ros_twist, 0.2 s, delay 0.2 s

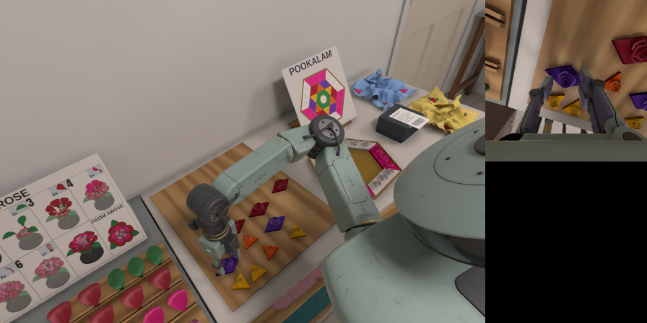R 466 272 42, 0 0 -100, 58 -82 0, 46. Base. Camera 66 314 761, 69 -23 -68, -41 -90 -12

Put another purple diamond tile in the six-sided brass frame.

twist: {linear: {x: 0.000, y: 0.000, z: 0.000}, angular: {x: 0.00, y: 0.00, z: 0.00}}
gripper: {position: 0.000}
cmd_vel: {linear: {x: 0.000, y: 0.000}, angular: {z: 0.00}}
